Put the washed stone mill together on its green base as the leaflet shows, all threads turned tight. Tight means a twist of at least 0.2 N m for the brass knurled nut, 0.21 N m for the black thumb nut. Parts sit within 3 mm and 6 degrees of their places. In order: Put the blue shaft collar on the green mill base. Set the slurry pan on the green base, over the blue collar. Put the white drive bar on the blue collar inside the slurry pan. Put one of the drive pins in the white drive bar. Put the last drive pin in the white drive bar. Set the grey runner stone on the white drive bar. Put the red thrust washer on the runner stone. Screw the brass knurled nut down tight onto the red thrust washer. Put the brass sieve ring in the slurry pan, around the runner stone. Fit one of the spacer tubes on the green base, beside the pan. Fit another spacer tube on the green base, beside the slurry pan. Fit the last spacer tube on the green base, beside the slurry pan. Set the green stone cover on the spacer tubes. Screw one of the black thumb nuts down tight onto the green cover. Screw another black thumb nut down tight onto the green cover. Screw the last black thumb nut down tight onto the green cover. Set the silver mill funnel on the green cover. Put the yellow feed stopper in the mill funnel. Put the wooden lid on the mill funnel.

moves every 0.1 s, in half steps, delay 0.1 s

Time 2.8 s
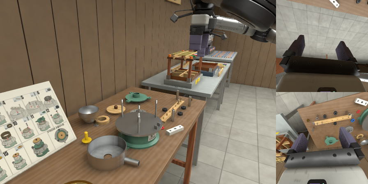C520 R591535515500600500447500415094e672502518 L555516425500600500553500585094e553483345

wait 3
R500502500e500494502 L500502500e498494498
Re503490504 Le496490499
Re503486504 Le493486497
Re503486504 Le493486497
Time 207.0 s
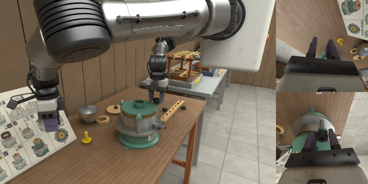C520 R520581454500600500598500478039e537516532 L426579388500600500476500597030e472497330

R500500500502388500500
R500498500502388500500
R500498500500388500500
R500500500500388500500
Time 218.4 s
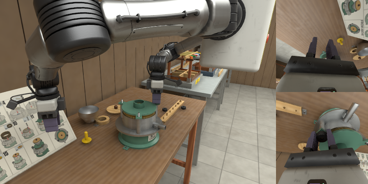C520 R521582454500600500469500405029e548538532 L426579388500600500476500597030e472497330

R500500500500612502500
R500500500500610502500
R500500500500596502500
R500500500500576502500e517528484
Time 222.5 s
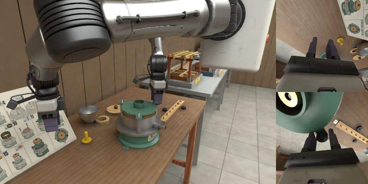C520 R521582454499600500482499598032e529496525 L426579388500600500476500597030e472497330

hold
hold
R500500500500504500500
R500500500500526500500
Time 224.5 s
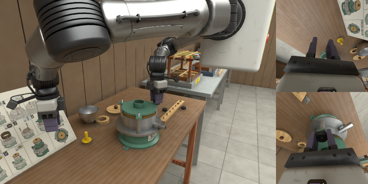C520 R521582454500600500527500404029e543529533 L426579388500600500476500597030e472497330

R500500500500578502500
R500500500500568502500e512522498
R500500500500566502500
R500500500500566502500
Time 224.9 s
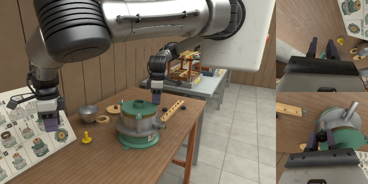C520 R521582454500600500474500403029e547535532 L426579388500600500476500597030e472497330

R500500500500564502500
R500500500500544500500
hold
hold
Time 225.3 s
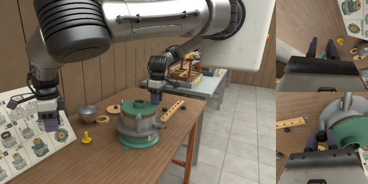C520 R521582454500600500448500415029e549539531 L426579388500600500476500597030e472497330

R498500500500506500510
hold
hold
hold
hold
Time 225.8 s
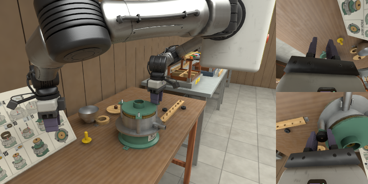C520 R520582455500600500447500415039e549539531 L426579388500600500476500597030e472497330

hold
hold
hold
R500484500
R502466500500500500512
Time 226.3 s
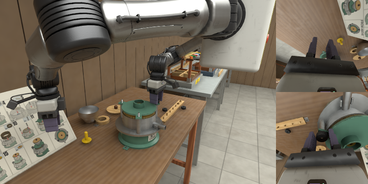C520 R521582455500600500446500416039e549539531 L426579388500600500476500597030e472497330

R504460507500490500500
R505466515500476500500
R508478529500458500500
R512488538500444500500
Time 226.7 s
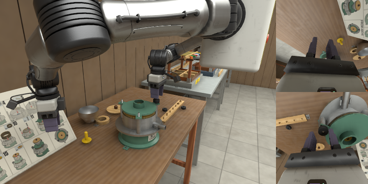C520 R521574457499600500456500410042e548533535 L426579388500600500476500597030e472497330

R513494544500436500500e513458544
R513498544500434500500
R513500544502436500500
R513502544502438500500
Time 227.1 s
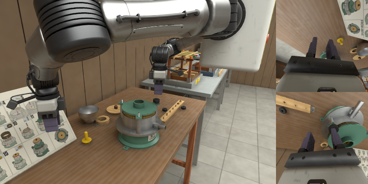C520 R524573466499600500502500400051e552525544 L426579388500600500476500597030e472497330

R513504544500436498500
R513506544500436498500
R513506544502436500500
R513508542502436500500
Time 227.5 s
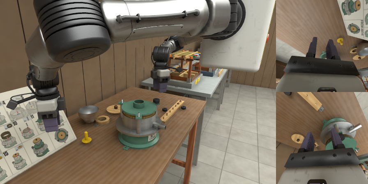C520 R527574476500600500547500412051e557519552 L426579388500600500476500597030e472497330

R513510542500434500500
R513512544500436500500e526468529
R513514544500436500500
R513514544500436500500
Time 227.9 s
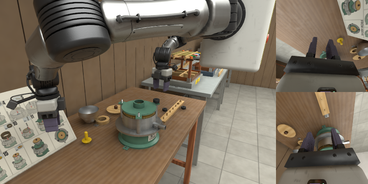C520 R530576485499600500583501444051e563513559 L426579388500600500476500597030e472497330

R513516542502436500500
R513518542502436500500
R513522542500436500500
R513524544500436500500
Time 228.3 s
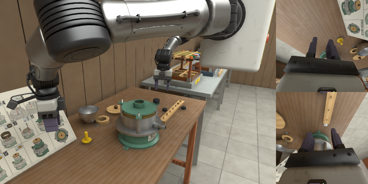C520 R533580494499600500599501488051e570509564 L426579388500600500476500597030e472497330

R513526544500436500500
R513530544502436500500
R513534544502436500500e521486512
R513540544500434500500e516486509
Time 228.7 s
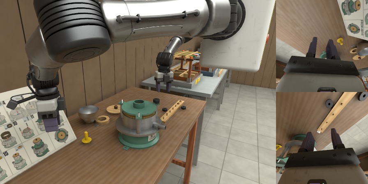C520 R536586504499600500594500535051e576506567 L426579388500600500476500597030e472497330

R511550543500434500500
R513562542500438500500
R510574537500446500500e520538500
R508580529502456500500e517552494
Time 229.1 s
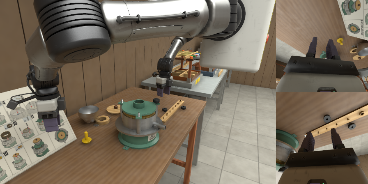C520 R538598513499600500568501574051e579508568 L426579388500600500476500597030e472497330

R508564517502474500500e505536493
R501540506500490500500e497518495
R498522502e504516497
R500512500e510516500
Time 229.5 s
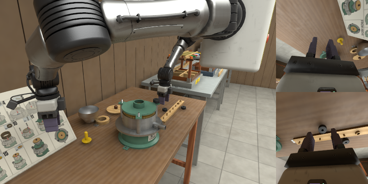C520 R539610516500600500555500584051e580515567 L426579388500600500476500597030e472497330

Re515516501
R500502500
R500502500
hold
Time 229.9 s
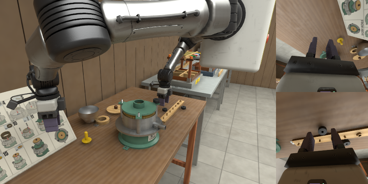C520 R539611516500600500555500584051e582517567 L426579388500600500476500597030e472497330

hold
hold
R498512500
R498524500
